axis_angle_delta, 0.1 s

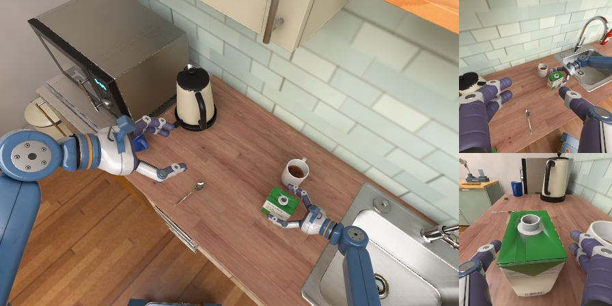R 629 -406 1020, 55 75 -35, 82 -57 5, 109, tips 0 -64 146, 12 62 147, -12 63 147. L 610 -86 1371, 42 -73 -54, -88 -46 -7, 75, tips 0 46 145, 12 -45 147, -12 -46 146. Camera 355 -190 1830, 49 -3 -87, 6 -100 6

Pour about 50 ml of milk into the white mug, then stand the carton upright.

right position: -1.9 -3.4 2.1; rotation: -0.84 0.54 -0.04 7.1; gripper: 10.9; thumb: 0.0 0.0 0.0; index: 0.0 0.0 0.0; middle: 0.0 0.0 0.0
left position: -0.1 0.0 0.0; gripper: 7.5; thumb: 0.0 0.1 0.0; index: 0.0 0.0 0.0; middle: 0.0 0.0 0.0
